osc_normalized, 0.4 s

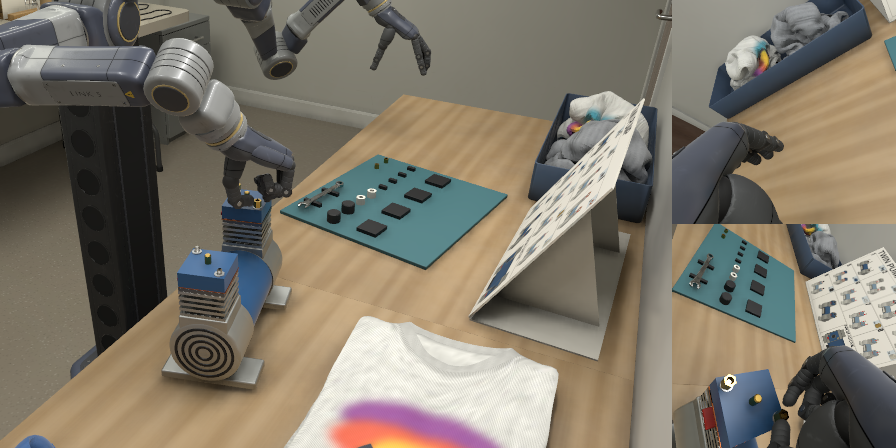R 435 -329 977, 0 1 -100, 51 86 0, 6, tips 18 32 106, 18 62 108, 6 44 73, -10 41 64, -21 39 57. L 374 447 975, 0 0 -100, -97 -26 0, 96, tips 15 12 123, 21 -106 124, 4 -106 125, -13 -107 122, -28 -104 102. Base. Camera 857 -1070 1425, -33 81 -49, 91 40 5

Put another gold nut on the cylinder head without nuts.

[-0.010, 0.214, 0.130, 0.002, 0.002, -0.068, 0.80, 0.001, -0.020, 0.007, 0.001, 0.017, 0.001, 0.000, 0.000, 0.000, 0.000, -0.007, 0.010, -0.001, 0.001, 0.008, 0.000, 0.000, 0.000, 0.000, 0.000, 0.000, -1.00, 0.000, 0.000, 0.000, 0.000, 0.000, 0.000, 0.000, 0.000, 0.000, 0.000, 0.000, 0.000, 0.000, 0.000, 0.000, 0.000, 0.000, 0.000]
